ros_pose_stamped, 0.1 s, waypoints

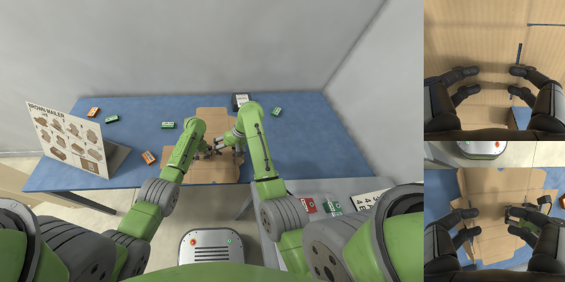R 460 -80 150, 1 24 -97, 0 97 24, 46, tips 18 -31 130, 18 31 130, -18 31 131, -18 -31 130. L 526 53 1, 1 0 -100, 1 100 0, 45, tips 19 30 131, 18 -31 130, -18 -31 131, -18 32 130. Base. Head -2 56. Camera 100 -3 775, 56 -2 -83, -3 -100 0
right_pose: {position: {x: 0.4599, y: -0.0795, z: 0.1501}, orientation: {x: 0.002, y: 0.993, z: 0.119, w: 0.005}}
right_gripper: {position: 0.0461}
right_thumb: {thumb_x: 0.0182, thumb_y: -0.0311, thumb_z: 0.1299}
right_index: {index_x: 0.0184, index_y: 0.0310, index_z: 0.1303}
right_middle: {middle_x: -0.0184, middle_y: 0.0311, middle_z: 0.1308}
right_ring: {ring_x: -0.0184, ring_y: -0.0312, ring_z: 0.1301}
left_pose: {position: {x: 0.5261, y: 0.0533, z: 0.0006}, orientation: {x: 0.005, y: 1.000, z: -0.002, w: 0.003}}
left_gripper: {position: 0.0455}
left_thumb: {thumb_x: 0.0192, thumb_y: 0.0301, thumb_z: 0.1306}
left_index: {index_x: 0.0184, index_y: -0.0314, index_z: 0.1304}
left_middle: {middle_x: -0.0184, middle_y: -0.0313, middle_z: 0.1305}
left_ring: {ring_x: -0.0184, ring_y: 0.0317, ring_z: 0.1303}
base: {forward: 0.0000, left: 0.0000, turn_left: 0.000}
head: {pan: -0.033, tilt: 0.978}

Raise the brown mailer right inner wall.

right_pose: {position: {x: 0.4337, y: -0.0776, z: 0.1233}, orientation: {x: 0.002, y: 0.999, z: 0.046, w: 0.002}}
right_gripper: {position: 0.0452}
right_thumb: {thumb_x: 0.0182, thumb_y: -0.0311, thumb_z: 0.1309}
right_index: {index_x: 0.0184, index_y: 0.0309, index_z: 0.1312}
right_middle: {middle_x: -0.0184, middle_y: 0.0316, middle_z: 0.1306}
right_ring: {ring_x: -0.0184, ring_y: -0.0314, ring_z: 0.1302}
left_pose: {position: {x: 0.5197, y: 0.0555, z: -0.0019}, orientation: {x: 0.005, y: 1.000, z: 0.000, w: -0.002}}
left_gripper: {position: 0.0538}
left_thumb: {thumb_x: 0.0194, thumb_y: 0.0313, thumb_z: 0.1319}
left_index: {index_x: 0.0184, index_y: -0.0382, index_z: 0.1336}
left_middle: {middle_x: -0.0184, middle_y: -0.0337, middle_z: 0.1325}
left_ring: {ring_x: -0.0184, ring_y: 0.0359, ring_z: 0.1324}
base: {forward: 0.0000, left: -0.0006, turn_left: 0.000}
head: {pan: -0.042, tilt: 0.976}
